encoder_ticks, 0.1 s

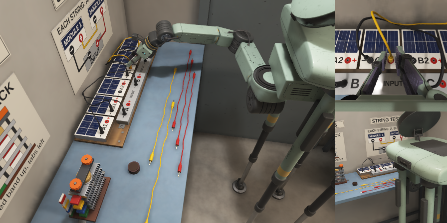R joints 85 91 -76 105 -104 63 26, 799 -273 73, 69 -4 -72, -6 -100 0, 20. Torso joints 574. Camera 499 699 806, 8 -67 -74, -99 -12 -1
3018,3083,1182,3248,868,2766,2349,20,574

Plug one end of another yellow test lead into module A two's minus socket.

3026,3118,1227,3232,950,2810,2293,20,574
